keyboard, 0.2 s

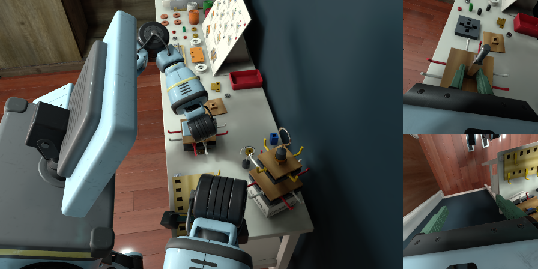R 13 655 266, 0 100 0, -13 0 99, 110. L -46 904 839, -10 71 70, 99 1 13, 27. Base. Camera 1837, -3 75 66, 100 3 0

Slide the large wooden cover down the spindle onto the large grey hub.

L> f8 x27
